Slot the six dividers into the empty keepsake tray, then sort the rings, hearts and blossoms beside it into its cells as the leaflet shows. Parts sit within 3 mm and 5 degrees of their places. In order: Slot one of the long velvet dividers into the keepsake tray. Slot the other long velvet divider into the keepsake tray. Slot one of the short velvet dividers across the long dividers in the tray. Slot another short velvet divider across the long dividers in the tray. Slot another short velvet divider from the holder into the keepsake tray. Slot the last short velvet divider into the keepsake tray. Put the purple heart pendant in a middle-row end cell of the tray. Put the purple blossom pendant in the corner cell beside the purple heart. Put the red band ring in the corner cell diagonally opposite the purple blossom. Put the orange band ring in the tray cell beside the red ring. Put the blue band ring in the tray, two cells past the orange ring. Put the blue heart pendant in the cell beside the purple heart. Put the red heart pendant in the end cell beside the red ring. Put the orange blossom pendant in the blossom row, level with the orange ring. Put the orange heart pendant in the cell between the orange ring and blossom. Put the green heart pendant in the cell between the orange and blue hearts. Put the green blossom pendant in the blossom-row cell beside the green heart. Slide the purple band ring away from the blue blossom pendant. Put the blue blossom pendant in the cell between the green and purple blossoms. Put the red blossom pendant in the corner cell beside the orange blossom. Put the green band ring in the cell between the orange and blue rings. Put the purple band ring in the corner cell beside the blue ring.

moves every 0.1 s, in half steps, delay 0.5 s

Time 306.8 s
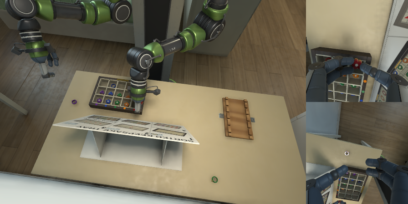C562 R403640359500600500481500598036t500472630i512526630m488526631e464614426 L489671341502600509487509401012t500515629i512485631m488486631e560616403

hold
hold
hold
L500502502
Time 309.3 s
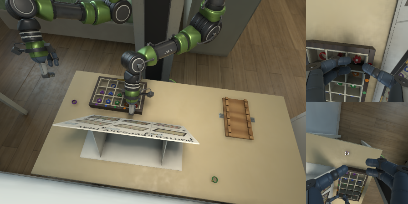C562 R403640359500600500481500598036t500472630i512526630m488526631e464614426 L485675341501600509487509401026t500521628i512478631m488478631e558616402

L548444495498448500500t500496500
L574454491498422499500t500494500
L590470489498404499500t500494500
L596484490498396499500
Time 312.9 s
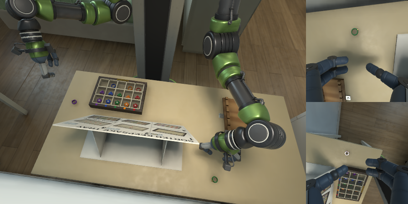C562 R404640359500600500481500598036t500472630i512526630m488526631e464614426 L567665280509599491402510518037t500528630i512474631m488474631e565608367

L500528500
L500510502498500499500
hold
hold
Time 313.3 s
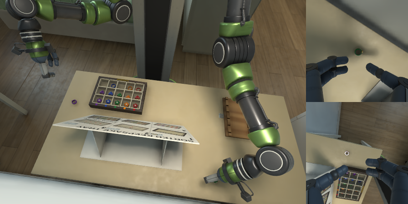C562 R404640359500600500481500598036t500472630i512526630m488526631e465614426 L567672264499600501406500467037t500528630i512474631m488474631e569601353

hold
hold
hold
L499508504t500494500i500506500m500505500
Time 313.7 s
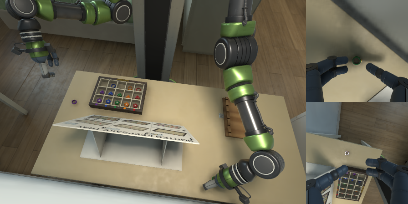C562 R404640359500600500481500598036t500472630i512526630m488526631e465614426 L567678262500600500408500460037t500528630i512474631m488474631e569600351

L497516505
L497520503500498500500m500505500
L498516500t500494500i500506500m500505500
L499512502t500494500i500506500m500505500
Li500506500m500505500
L499502502t500494500i500506500m500505500
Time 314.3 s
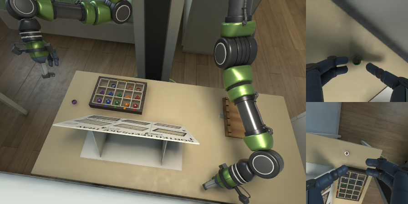C562 R404640359500600500481500598036t500472630i512526630m488526631e465614426 L567679262500600500408500460035t500527630i512474631m488474631e569600351

L500500502t500499500i500501500m500505500
Li500500499m500505500
Lt500498499i500503498m500502499
Lt500495498i500504498m500502498
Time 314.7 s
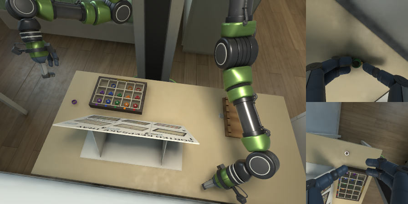C562 R404640359500600500481500598036t500472630i512526630m488526631e465614426 L567682262500600500409500460021t500519630i512482631m488481631e569599350

hold
Lt500495498i500505498m500503498
hold
hold
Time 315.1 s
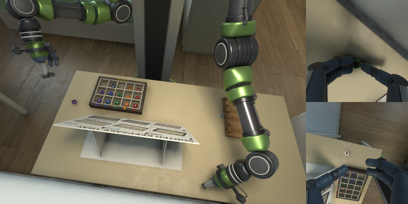C562 R404640359500600500481500598036t500472630i512526630m488526631e465614426 L567682262500600500409500459015t500517630i512484632m488485632e569599350

L501478504500502500500
L501456512500506498500
L505434540497526495500
L507428574494550491500
L512440612489574486500
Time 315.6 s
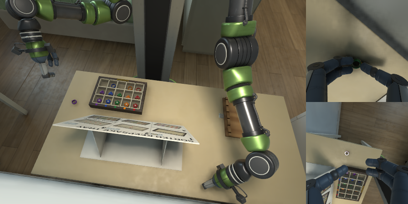C562 R404640359500600500481500598036t500472630i512526630m488526631e464614426 L567682262500600500409500459014t500515629i512484631m488484631e569599350

L513460635486588485500
L514478638484590485500
L513486626485584489500
L511492598488566493500
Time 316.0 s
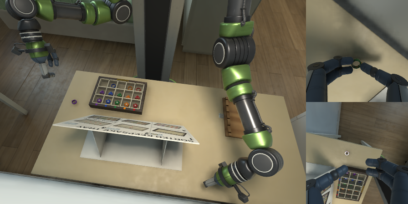C562 R404640359500600500481500598036t500472630i512526630m488526631e464614426 L567677264501600499407501464014t500516630i512484631m488485631e568602354

L508494570493548496500
L505498540497526497500
hold
hold
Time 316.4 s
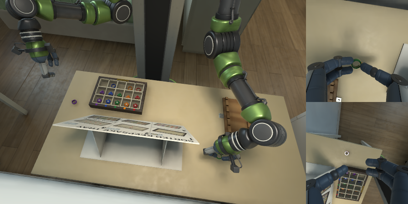C562 R404640359500600500481500598036t500472630i512526630m488526631e465614426 L570668285507599488401508512014t500516630i512484631m488485631e565611374

hold
B499500500
B492500500
B478500500
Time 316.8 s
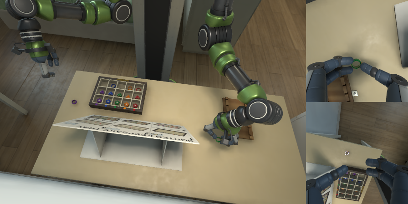C562 R404640359500600500481500598036t500472630i512526630m488526631e464614426 L571667299505598479410514542014t500516630i512484631m488485631e563614386

B462500500
L501492512 B451501500
B444501501
B443500501
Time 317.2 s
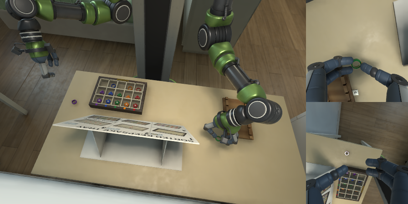C562 R404640359500600500481500598036t500472630i512526630m488526631e464614426 L571667299505598480411514543014t500516630i512484631m488485631e563614387

B449500500
B460501500
B473500500
hold
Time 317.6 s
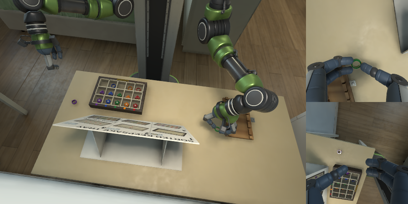C562 R405640373500600500481500598036t500472630i512526630m488526631e467614440 L573667313505598480411514543014t500516630i512484631m488485631e565614401

B498490500
B500475500
B497462500
B497458500
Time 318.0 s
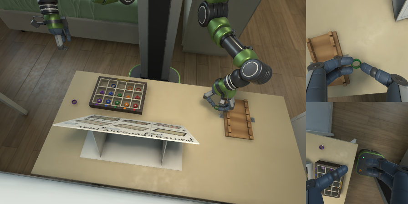C562 R408640396500600499481501598036t500472630i512526630m488526631e469614462 L576666336505598479411514543014t500516630i512484631m488485631e568614422

B497463500
B498477500
hold
hold
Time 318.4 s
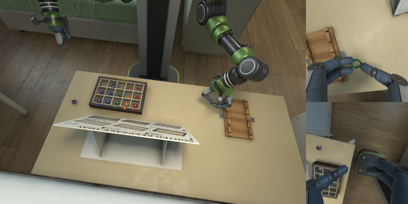C562 R405640398499600500481500598036t500472630i512526630m488526631e464614465 L573668338504598480411513543014t500516630i512484631m488485631e563614426

hold
hold
hold
Lt500495496m500502499
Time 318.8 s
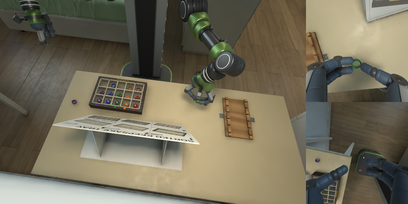C562 R387641402501600500481501598036t500472630i512526630m488526631e450614468 L555666342506598480411515543014t500516630i512484631m488485631e549614429

hold
hold
hold
hold
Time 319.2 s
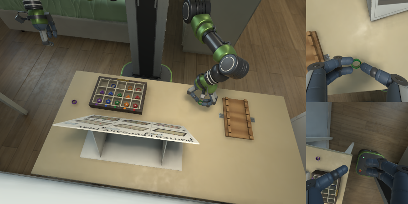C562 R391640401499600500480500598036t500472630i512526630m488526631e450614468 L559667341505598480411513543014t500516630i512484631m488485631e549614428

hold
hold
L497496503498502499500
L495496503493506496500t500495498i500506496
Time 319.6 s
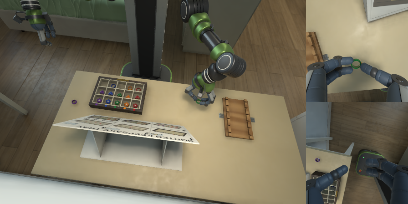C562 R388640401500600500481500598036t500472630i512526630m488526631e450614468 L556667341506598480411514543014t500515629i512484631m488484631e549614429

L487494507488518493500
L476494512482532492500
L462494515477552491500
L449496518473568490500
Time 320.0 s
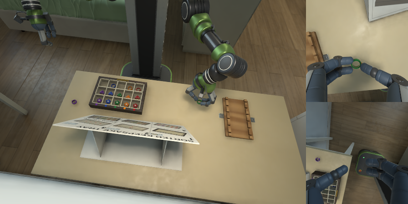C562 R389640401500600500481500598036t500472630i512526630m488526631e450614468 L557667341505598480411514543014t500515629i512484632m488484631e549614429

L439498521474582484500
L434500524475588479500
L432500524478592476500
L431498522482592476500
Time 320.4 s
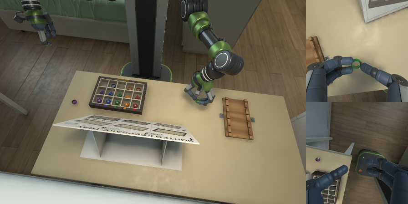C562 R389640401500600500481500598036t500472630i512526630m488526631e450614468 L555666342506596473416520550014t500516629i512484631m488484631e548615432

L431498522488592474500
L431500522491590471500
L431500520493590471500
L431498520495590470500
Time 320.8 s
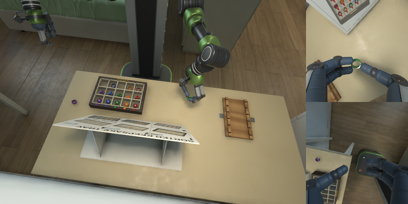C562 R389640401500600500481500598036t500472630i512526630m488526631e450614468 L545666345498590457449536578014t500516629i512484631m488484631e545615441

L431498520497592470500
L430498519501592469500
L430498519505592468500
L430498519507592468500
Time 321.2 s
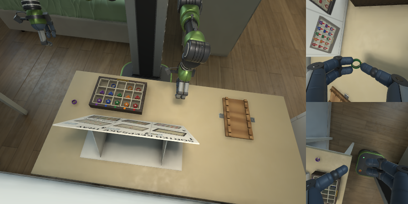C562 R389640401500600500481500598036t500472630i512526630m488526631e450614468 L532666349486587453505548588014t500516629i512484631m488484631e545616445

L430498519511592467500
L430498519515592466500
L430498517521594466500
L430498517524594470500
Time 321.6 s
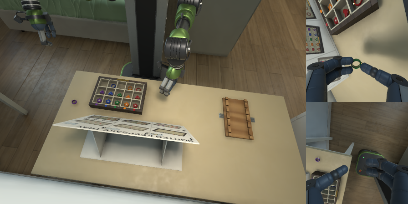C562 R389640401500600500481500598036t500472630i512526630m488526631e450614468 L520666352478590461559544568014t500516629i512484631m488484631e545616444

L430498517524596470500
L428498519519596469500
L427498521511598475500
L427498523501600485500
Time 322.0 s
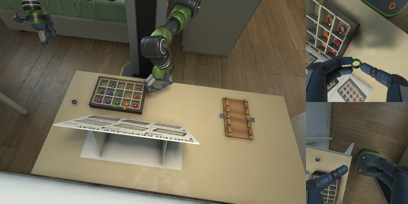C562 R389640401500600500481500598036t500472630i512526630m488526631e450614468 L507666355481596479594524525014t500516629i512484631m488484631e542615439

L427498523497602495500
L428500525494604499500
L427502523494604501500
L429506523495602503500
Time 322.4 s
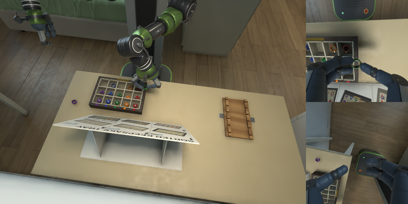C562 R389640401500600500481500598036t500472630i512526630m488526631e450614468 L495666359495600501595505469014t500516629i512484631m488484631e534614431

L433514520495594505500
L441522520495584505500
L461532515497560505500
L478536509497536505500
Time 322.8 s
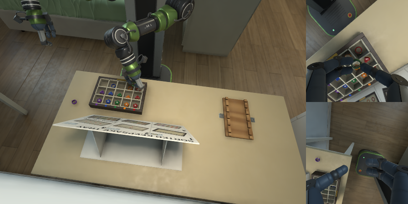C562 R389640401500600500481500598036t500472630i512526630m488526631e450614468 L482666362503600501559499419014t500516629i512484631m488484631e533614434

L491528506
L497514503
L500504502500502502500
hold
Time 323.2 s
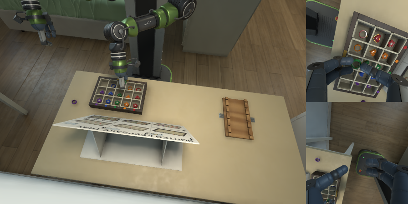C562 R389640401500600500481500598036t500472630i512526630m488526631e450614468 L469668366502600497503497400014t500516629i512484631m488484631e536615438

hold
hold
hold
L500506502
